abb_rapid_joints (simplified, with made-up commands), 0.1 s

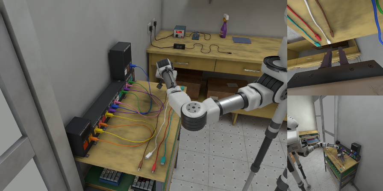R joints -41 81 86 107 -102 -59 29, 713 -255 81, 0 -67 -74, 100 0 0, 22. Torso joints 583. Base. Camera 525 847 721, 25 -79 -56, -96 -29 -2
MoveAbsJ [-40.7,81.3,85.8,107.0,-101.7,-58.6,29.0], v10, fine, tool0;
g_MoveTo 22.1;
Set_torso [582.7];
Set_base [0.0,0.0,0.0];

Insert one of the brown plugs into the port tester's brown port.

MoveAbsJ [-40.6,79.9,87.0,106.8,-100.1,-57.7,29.0], v150, fine, tool0;
Set_base [0.2,0.0,0.0];
